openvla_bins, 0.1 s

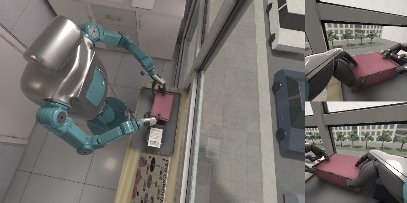R 7 82 1038, 24 -38 89, 97 20 -17, 34, tips 17 14 125, 16 82 125, 6 44 68. L 41 -55 1087, -9 90 43, -97 -18 17, 34, tips 16 -13 124, 16 -80 126, 6 -43 69. Base. Camera 1082, 3 -33 -94

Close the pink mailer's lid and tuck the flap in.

127 127 122 124 129 125 86 128 126 128 128 128 128 128 128 128 126 125 122 128 128 128 90 128 129 128 128 126 128 128 128 128 128 128 128
